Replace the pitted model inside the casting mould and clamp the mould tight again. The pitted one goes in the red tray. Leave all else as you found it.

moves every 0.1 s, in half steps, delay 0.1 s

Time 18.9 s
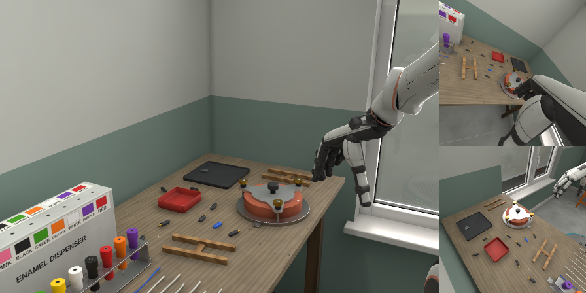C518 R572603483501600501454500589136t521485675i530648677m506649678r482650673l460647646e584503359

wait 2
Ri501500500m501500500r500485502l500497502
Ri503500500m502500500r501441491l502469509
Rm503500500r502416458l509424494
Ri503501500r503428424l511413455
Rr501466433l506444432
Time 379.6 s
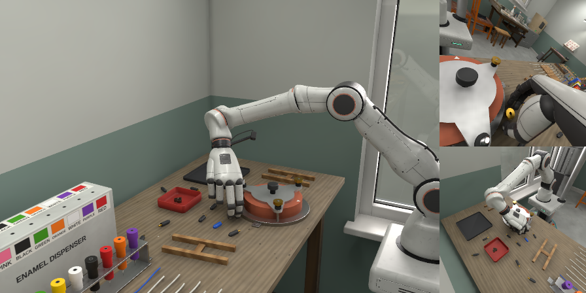C518 R509652551500600500510500401042t521535677i534598678m509598678r486557594l470556584e591563542

Rt500504500i500498500m500497500
Rt500506500i500496500m500495500
Ri500496500m500495500
Rt500505500i500496500m500495500
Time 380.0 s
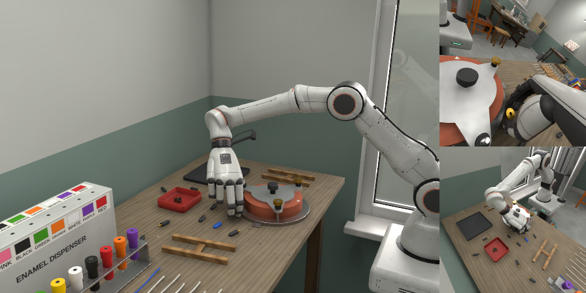C518 R509652551500600500510500401033t521540677i534595678m509594678r486557594l470556584e591563542

Rt500504500i500496500m500495500
Rt500504500i500496500m500495500
Rt500504500i500496500m500495500
Rt500504500i500496500m500495500
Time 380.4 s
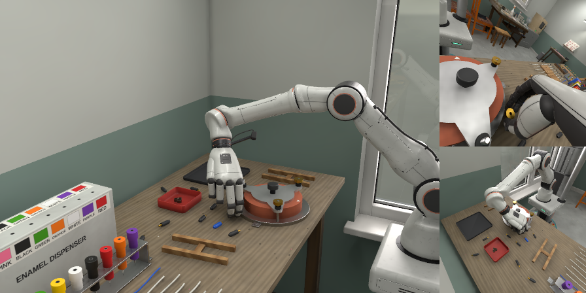C518 R509652551500600500510500401024t521544677i534590678m509589678r486557594l470556584e591563542

Rt500499500i500496500m500500499
Ri500495500m500501499
Rt500508498i499498499m500496498r500500499l500500499
Rt501516496i499496498m500492498r500500496l500500496
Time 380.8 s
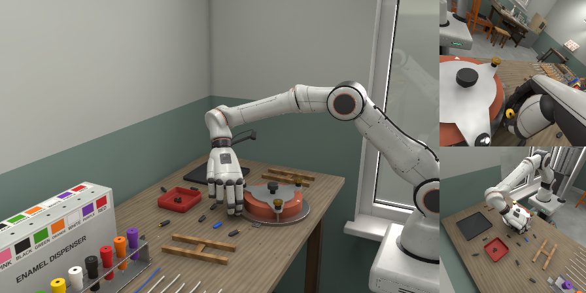C518 R509652551500600500510500401023t521543677i534587678m509588677r486557594l470556584e591563542

Rt501514497i499498499m500493499l501500496
Rt501513496i499496498m500494498r500500496l501501496
Rt501513496i499495498m499493497r500500496l501501496
Ri499494498r500500496
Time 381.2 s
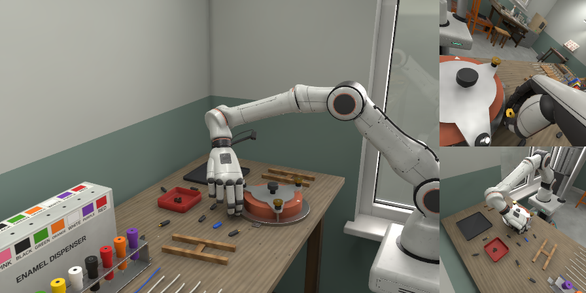C518 R508652551500600500510500401020t522546676i533588677m509587678r486557589l470556579e591563542

Rr500501496l500501497
Rt500512497r500501496l500501497
hold
Rr499501496l500501497
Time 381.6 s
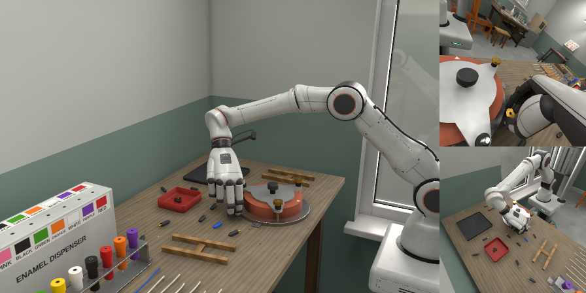C518 R509652551500600500510500401020t522546676i533588677m508586678r486558584l470558575e591563542

hold
hold
R501480502r500502498l500501498
R504458507500504500500
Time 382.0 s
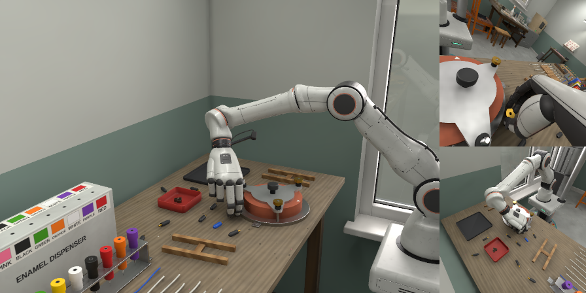C518 R508651552500600500510500401020t522546676i533588677m508586677r486559581l469559573e591563542

R508438521500512500500t500514497
R511432535500522500500r499502499
R515434549500532500500t500515495i499493498m500492497
R517444557500536500500t500517494m500491496
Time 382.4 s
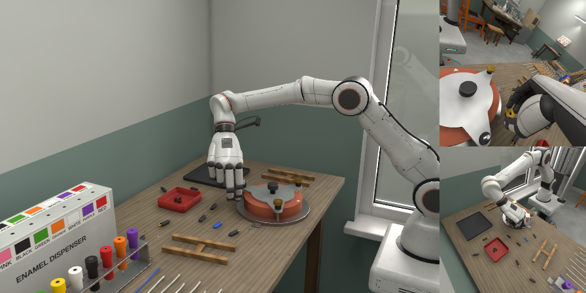C518 R510637559500600500495500400020t522546677i533588677m508586678r485561579l469559572e597559543

R517454560500536500500t500518494i499492498
R517464560500536500500
R517472557500536500500
R515482554500536500500
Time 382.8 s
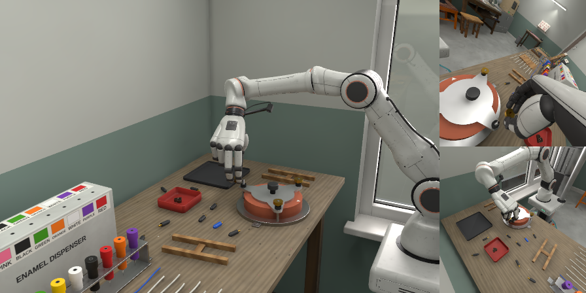C518 R514629571500600499468499405019t522546676i534588678m509586677r485561579l469559572e604555547

R512494540501526502500
R509504527503516501500
R504504511
R504500502501502502500
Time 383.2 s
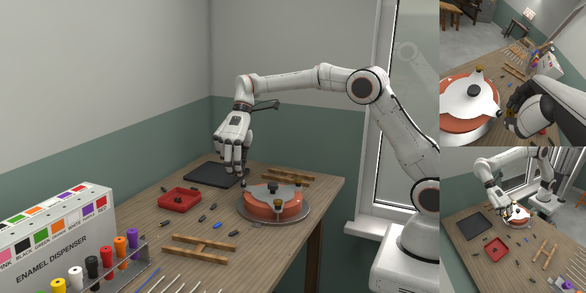C518 R515629578500600500455500411019t522546676i534588678m509586677r485561579l469559572e607553548

R502498499t499514496i499494498m500492497
Rt499511497i499495499m500493498
hold
Rt499512497m500493497
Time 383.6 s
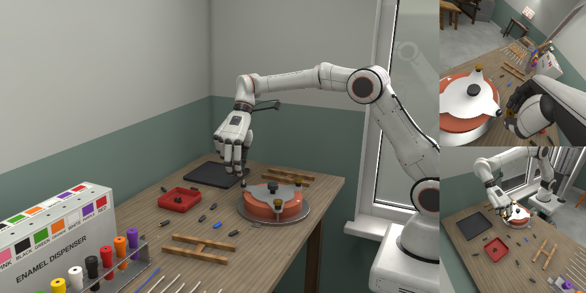C518 R515629578500600500454500411020t521546676i534588678m509587678r485561579l469559572e607553548

hold
hold
hold
R515500489
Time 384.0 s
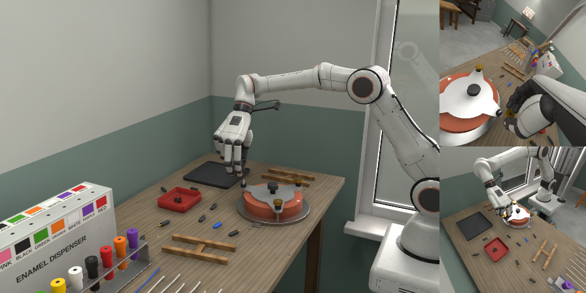C518 R515629578500600500454500411020t521545677i533588678m509586678r485561579l469559572e607553547

R526502480
R521502481
R513504490t500515496i499495498m499492497
R507504496
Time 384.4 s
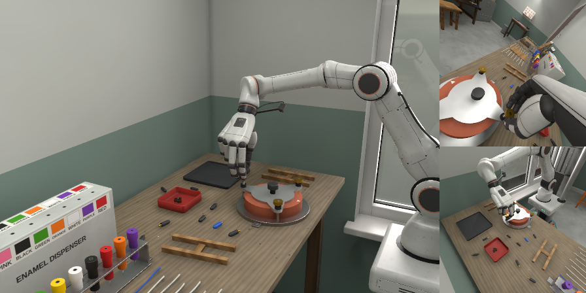C518 R519630575499600500454500411020t521545677i533588678m509586678r485561579l469559572e610550545

R503504498
R502502499t500512497m500493497
R500504500
R501504502
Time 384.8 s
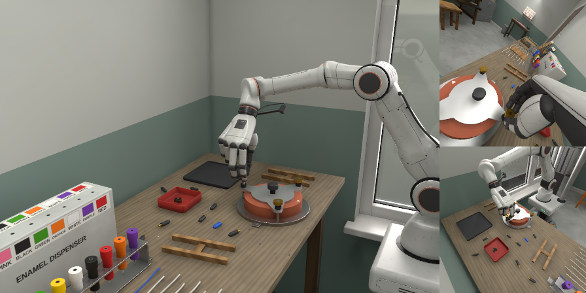C518 R519632574500600500454500411020t521545677i533588677m508586678r485561579l469559572e610550545

R502504499
hold
hold
hold
R503502501
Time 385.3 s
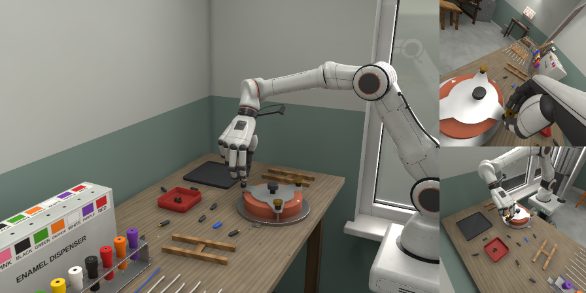C518 R519633574500600500454500411020t521545677i533588677m508586677r485561579l469559572e610550545

R503508501
R503508501
R502506499500506500500
R502502499502538499500
